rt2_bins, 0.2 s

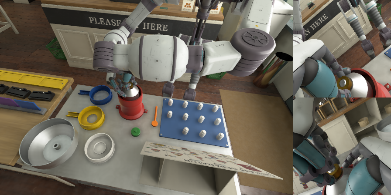R 574 -236 171, 12 86 -50, 99 -13 1, 49, tips 25 11 154, 24 106 155, 9 55 79. L 576 -228 212, 0 -2 -100, 100 7 0, 16, tips 22 -33 153, 23 -82 154, 9 -56 78. Camera 1017 26 712, -60 -22 -77, -37 93 3

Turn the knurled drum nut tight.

0 128 128 128 128 128 128 181 127 131 127 128 126 128 128 128 128 128 128 128 129 128 53 253 128 128 128 128 128 128 128 128 128
